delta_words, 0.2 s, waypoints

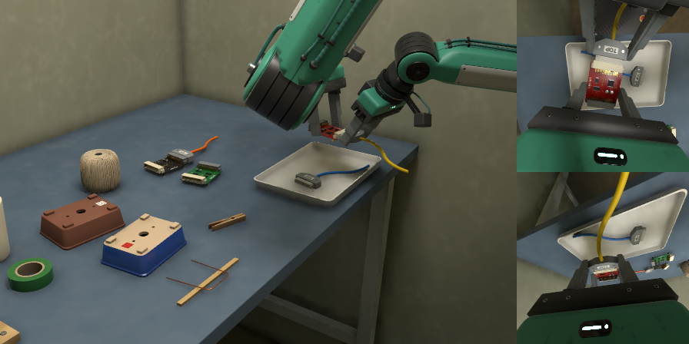R 204 394 1074, -38 84 38, -71 0 -70, 54. L 150 396 1128, 18 97 -17, -71 1 -71, 59. Camera 493, 1 41 91, 100 -2 0

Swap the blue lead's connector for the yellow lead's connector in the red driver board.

R left 6 away 6 tipaway 0 close 10 L left 1 tipaway 0 close 10
